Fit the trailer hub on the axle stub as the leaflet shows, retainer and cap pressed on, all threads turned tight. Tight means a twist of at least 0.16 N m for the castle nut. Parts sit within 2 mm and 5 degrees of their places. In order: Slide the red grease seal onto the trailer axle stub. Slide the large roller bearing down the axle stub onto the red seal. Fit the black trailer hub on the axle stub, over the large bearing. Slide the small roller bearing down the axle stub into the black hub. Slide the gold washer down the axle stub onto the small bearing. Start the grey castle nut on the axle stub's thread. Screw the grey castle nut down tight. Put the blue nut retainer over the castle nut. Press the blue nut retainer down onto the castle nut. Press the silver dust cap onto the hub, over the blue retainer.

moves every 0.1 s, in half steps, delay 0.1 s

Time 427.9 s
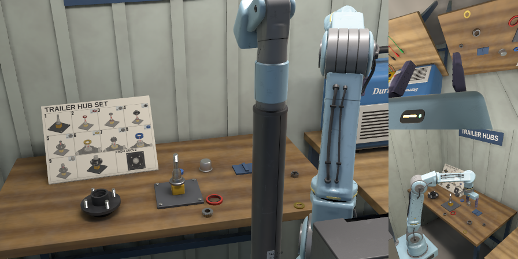C524 R595599532500600501401500484072e571549454

hold
B505500500
B518500500
B531500500
B536500501
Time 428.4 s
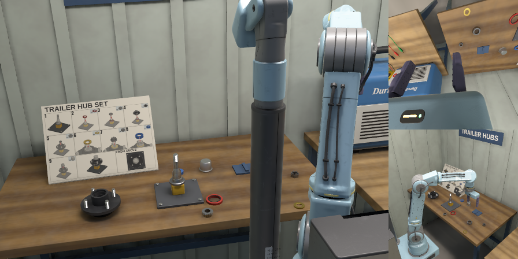C524 R595599536500600501401500484072e571549457

B529500501
B513500500
hold
hold
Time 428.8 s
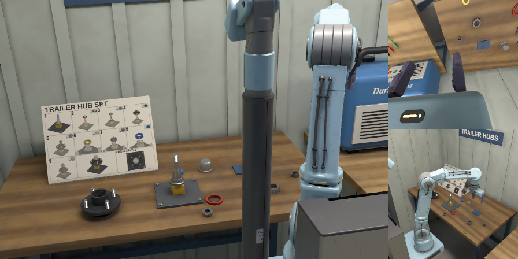C524 R593599547500600500401500484072e569549469

hold
hold
hold
R492506499498496500500
R482516499496492499500
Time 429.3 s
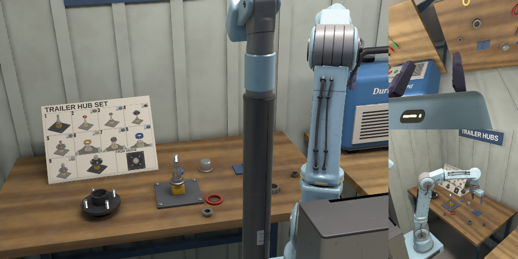C524 R593599546500600501401500484072e569549468

R467532500494484499500
R454546497490478498500
R440558497487472495500
R431566497485468493500
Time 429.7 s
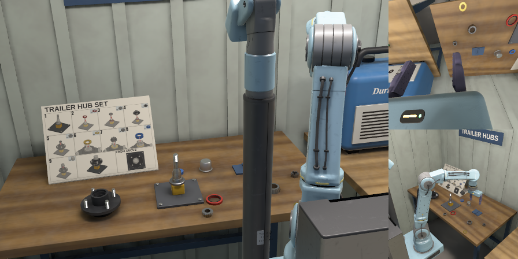C524 R586605546501600496404500473072e568549469

R427568496485466493500
R427568496487466493500
R429570497487466493500
R429570497487466492500
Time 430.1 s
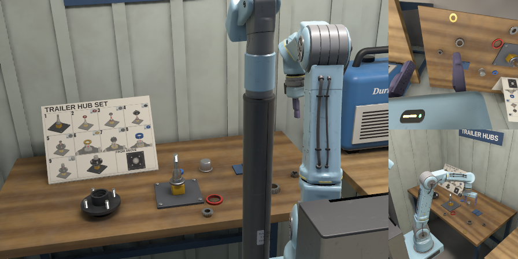C524 R571620545509599486414500449072e565550474

R429570499488466490500
R427570498488464490500
R429568499488466488500
R429568499490466488500
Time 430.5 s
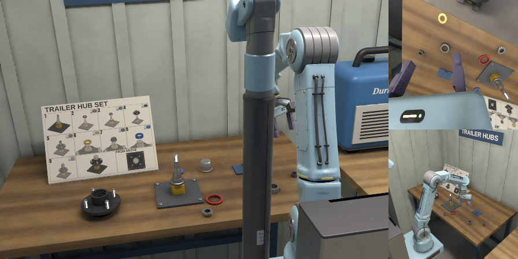C524 R555636545520596480430500429072e561553483

R429570499490466488500
R431570499492466486500
R431568501492466486500
R429568501494466487500
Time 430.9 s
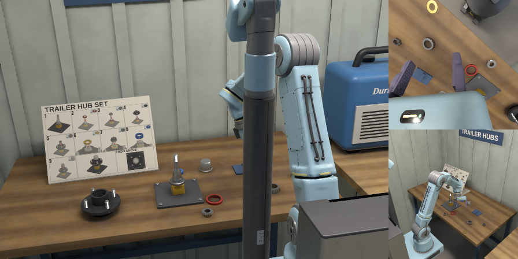C524 R540651545535592480451500413072e553559495

R431568501495466485500
R429570501495464485500
R428570503497464485500
R433566502499466486500
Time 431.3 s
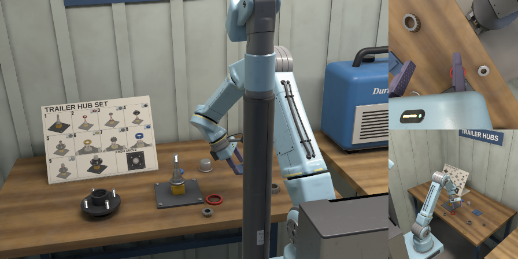C524 R524666545550586487475500403072e540568506

R439560501499470486500
R449550503500476488500
R465534504501484492500
R477522502501488496500
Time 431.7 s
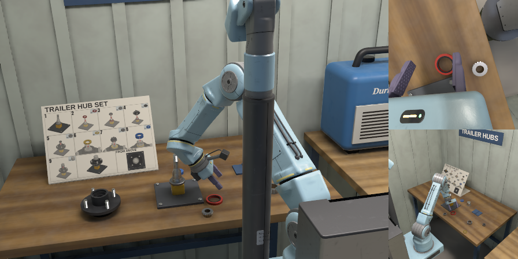C524 R511679546560580498498500400072e525579512

R490510500
hold
hold
hold
R502508500
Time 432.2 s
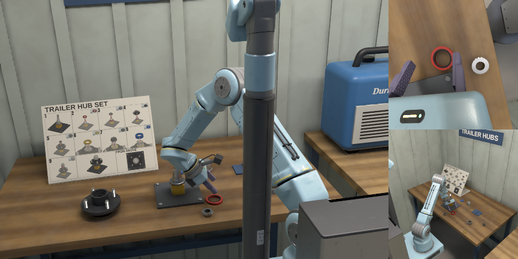C524 R508682546562579502503500400072e521582513

R502516502
R501530504
R501542504
R500542502e494528523
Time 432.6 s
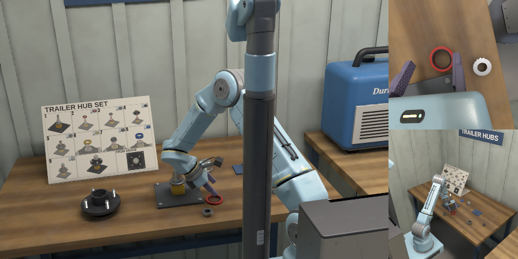C524 R508686546561579502503500400072e521584515

R500536500
R500526500
R500518500
R500510500
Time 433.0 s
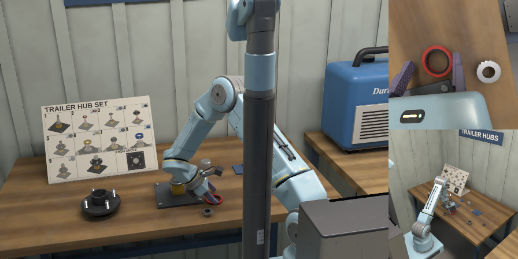C524 R508693547562579502503500400072e519589519

hold
hold
hold
R500500500500500500460
R500500500500500500460
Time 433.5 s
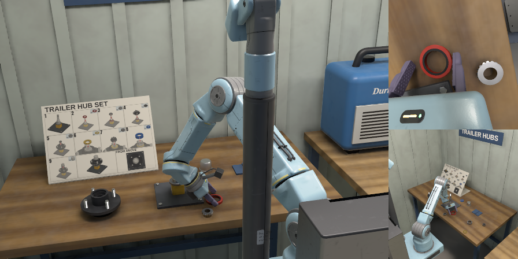C524 R508695547561579502503500400072e519590519

R500500500498500500460
R500500500498500500460
R500500500500500500490
R500500500500500500490
